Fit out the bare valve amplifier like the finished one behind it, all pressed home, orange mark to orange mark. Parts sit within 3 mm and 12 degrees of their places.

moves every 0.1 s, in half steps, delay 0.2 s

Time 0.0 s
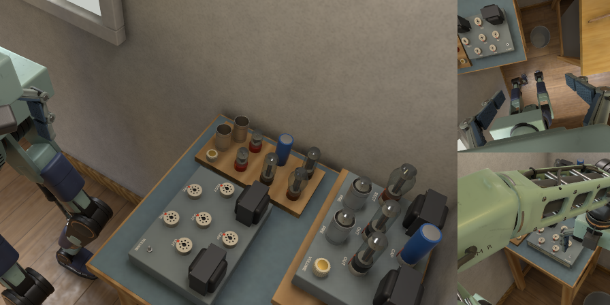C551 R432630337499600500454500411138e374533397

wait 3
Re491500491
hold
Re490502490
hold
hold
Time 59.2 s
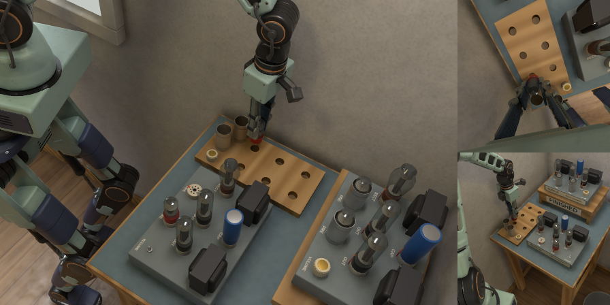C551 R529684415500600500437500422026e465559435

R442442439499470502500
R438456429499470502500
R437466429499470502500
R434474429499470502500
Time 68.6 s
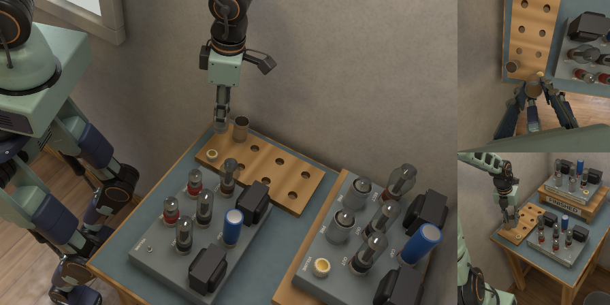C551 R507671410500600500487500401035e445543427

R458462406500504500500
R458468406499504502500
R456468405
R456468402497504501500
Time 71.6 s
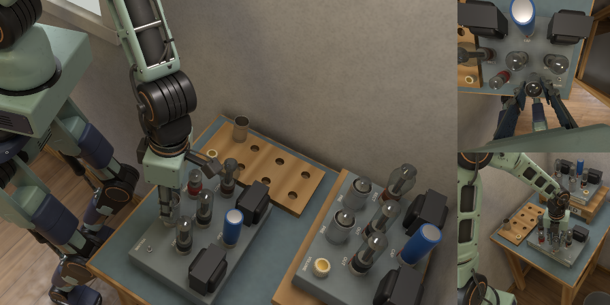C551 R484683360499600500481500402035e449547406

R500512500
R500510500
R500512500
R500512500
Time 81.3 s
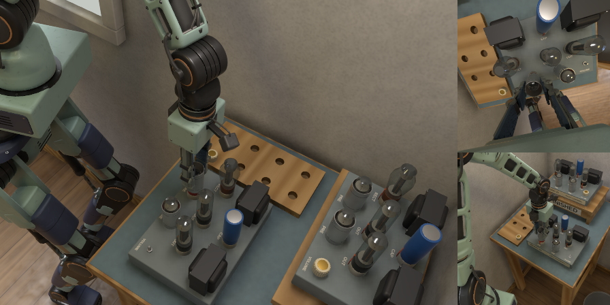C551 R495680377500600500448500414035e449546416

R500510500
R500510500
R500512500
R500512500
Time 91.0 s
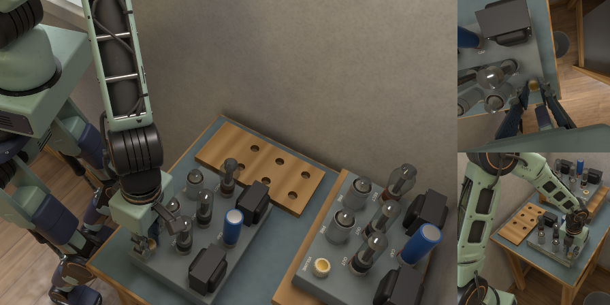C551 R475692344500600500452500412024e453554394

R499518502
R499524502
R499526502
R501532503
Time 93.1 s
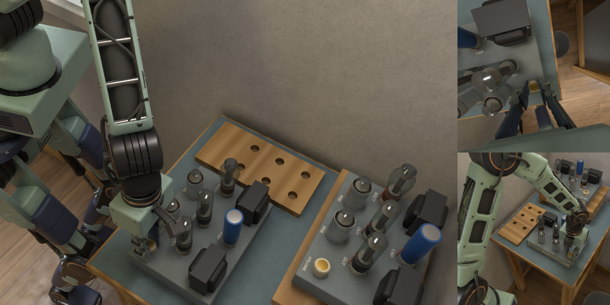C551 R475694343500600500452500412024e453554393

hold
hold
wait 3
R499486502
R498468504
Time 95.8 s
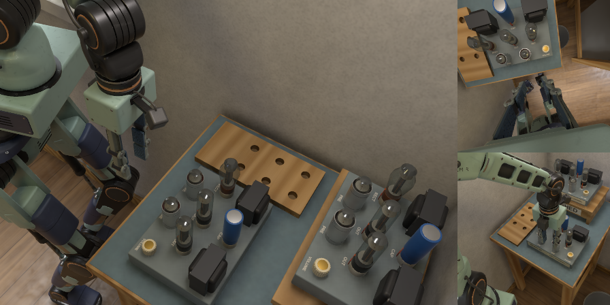C551 R467657366500600500452500412040e417535416

hold
hold
hold
hold
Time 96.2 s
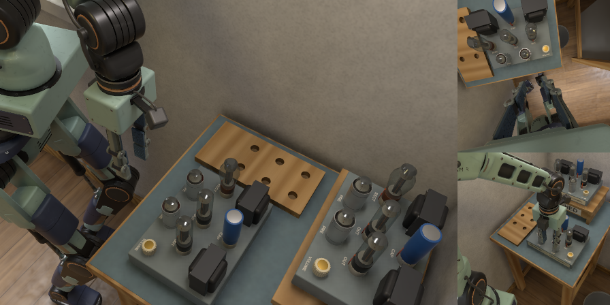C551 R467657366500600500452500412040e417535416

done
